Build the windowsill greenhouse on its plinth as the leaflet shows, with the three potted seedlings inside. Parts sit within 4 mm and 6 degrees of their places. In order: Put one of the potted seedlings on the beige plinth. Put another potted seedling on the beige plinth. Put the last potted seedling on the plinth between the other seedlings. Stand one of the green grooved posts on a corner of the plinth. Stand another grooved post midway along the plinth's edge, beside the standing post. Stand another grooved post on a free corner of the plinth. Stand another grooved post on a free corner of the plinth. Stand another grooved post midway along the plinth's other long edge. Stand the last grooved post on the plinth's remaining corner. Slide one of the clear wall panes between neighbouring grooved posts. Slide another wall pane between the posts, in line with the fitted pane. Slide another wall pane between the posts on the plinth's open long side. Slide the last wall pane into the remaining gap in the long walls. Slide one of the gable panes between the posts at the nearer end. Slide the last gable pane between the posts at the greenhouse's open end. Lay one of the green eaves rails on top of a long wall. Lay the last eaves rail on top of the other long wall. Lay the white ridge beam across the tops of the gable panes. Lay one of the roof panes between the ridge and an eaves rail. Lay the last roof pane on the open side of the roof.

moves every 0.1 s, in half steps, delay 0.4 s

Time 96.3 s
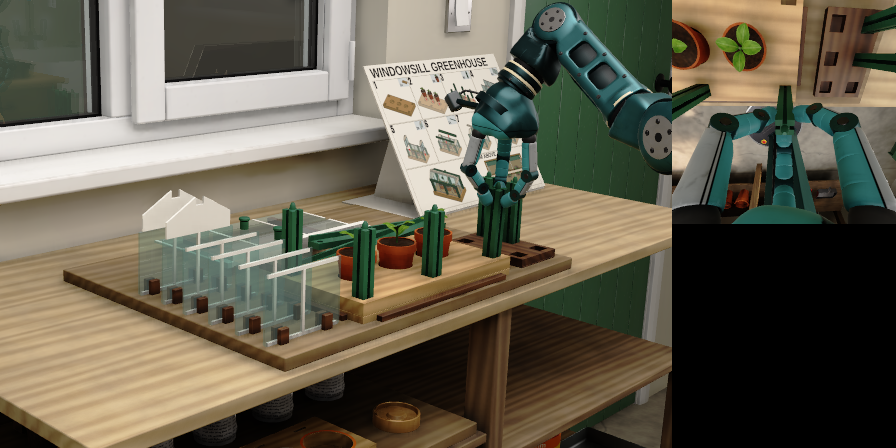C515 R560586624498600507595499532017t500483652i517510652m488507652e606554570

Ri490490494m505495497
Ri490490494m505495497
R500502503i490490494m505495497
Ri490490494m505495497
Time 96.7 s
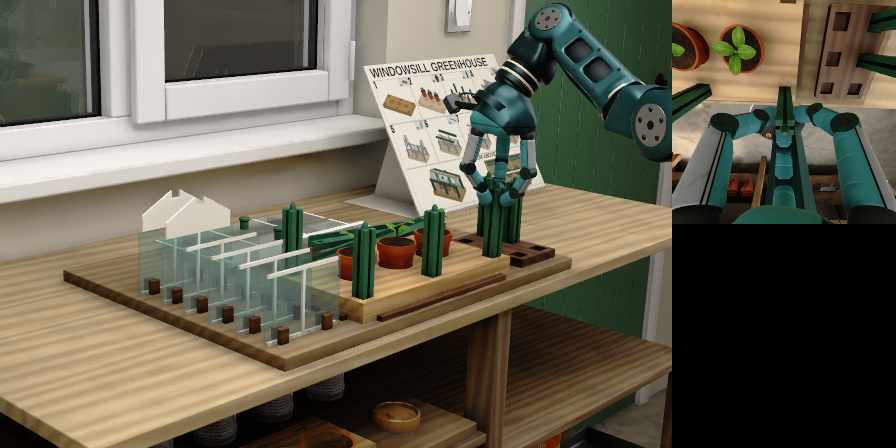C515 R560586625498600502595501532017t500483652i517510652m488507651e605551575

Ri490490494m505495497
Ri490490494m505495497
Ri490490494m505495497
Ri490490494m505495497
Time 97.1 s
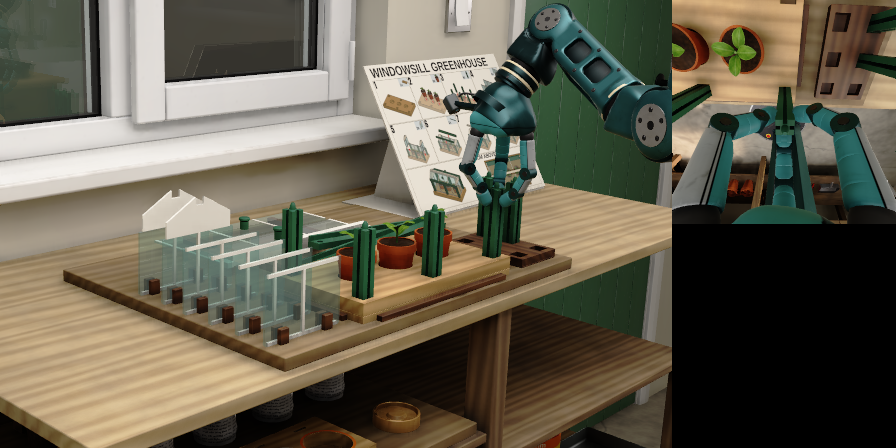C515 R560587626498600502595501532017t500483652i517510652m488507651e605551575

R500504503i490490494m504495497
R500510503i490490494m504495497
R500514503i490490494m504495497
R500512500i490490494m504495498
R500508500i490490494m504495498
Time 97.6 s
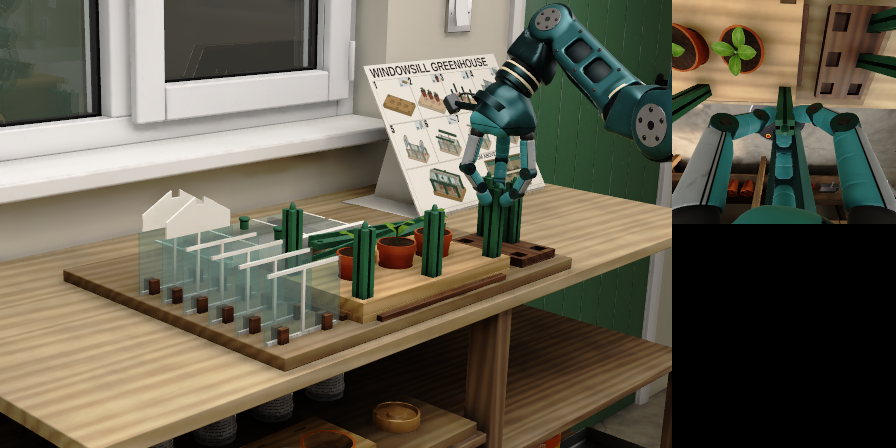C515 R560587626498600502595501532017t500483652i517510652m488507651e605551575

Ri490490494m504495498
Rt500512495i490490494m504495498
Ri490490494m504495498
Ri490490494m504495498
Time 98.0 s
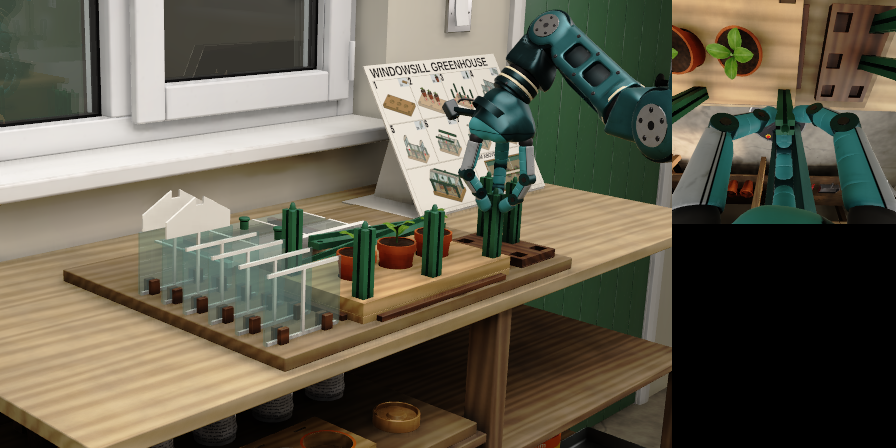C515 R560589626498600502595501532017t500483652i517510652m488507651e605551575

Rt500506497i495495497m502497498
Rt500500499i499500500m500500499
Rt500499500i501500500m499501500
Rt500498500i501501500m498501500
Rt500498500i502501500
Rt500498499i502501499m497502500
Rt500491500i508504500m491505501
Rt500491500m490506501
Ri505503501m491505501
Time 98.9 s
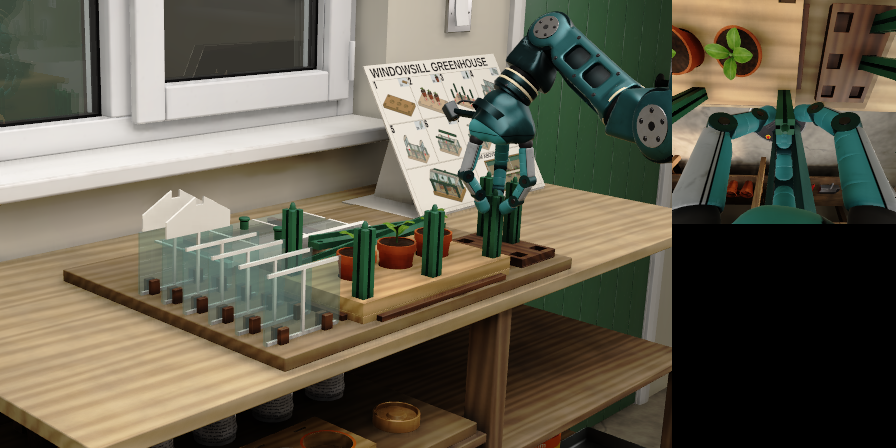C515 R560589626498600502595501532021t500481653i519511652m486508651e606551574

Ri501501500
hold
hold
R500492500
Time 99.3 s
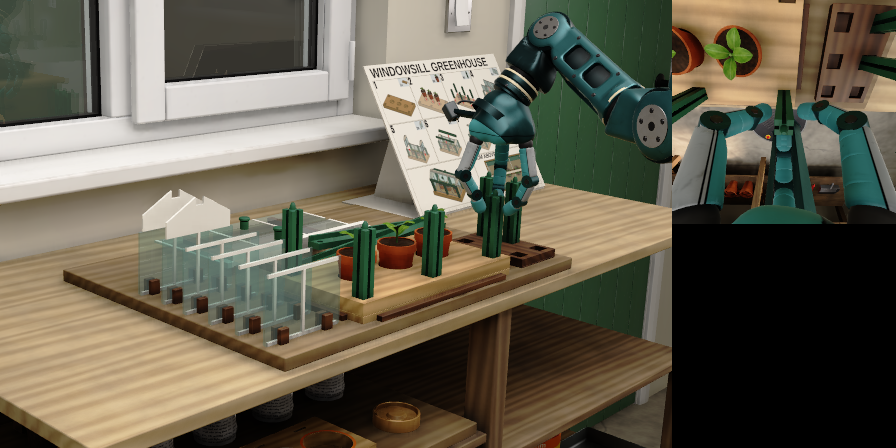C515 R560589626498600502595501532035t500474652i524514652m480512652e606551574

R500476500
R503462503
R505452509
R513452531500502500500
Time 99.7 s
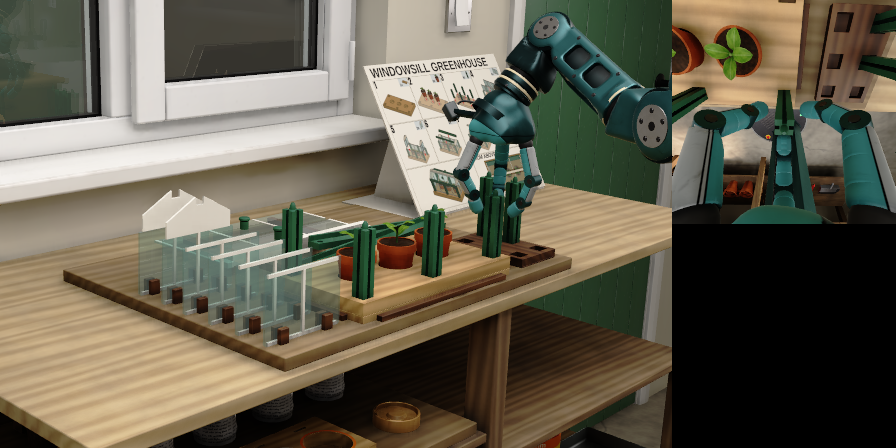C515 R560589626498600502595501532042t500471652i525515652m475514653e606551574

R523458562499502498500
R532468585499502498500
R535482595499502498500
R535498595499502498500
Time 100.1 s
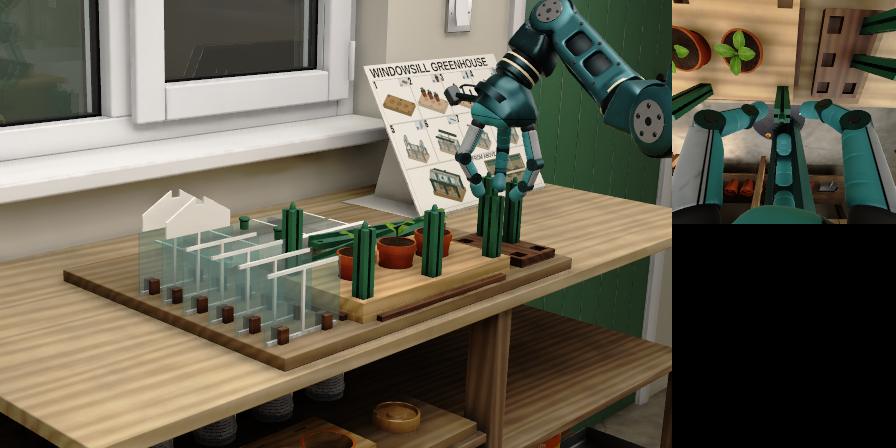C515 R560582627498600502595501532042t500471652i525515652m475515653e605549577

R533514592499502498500
R526526572
R517534543502502499500
R507530518
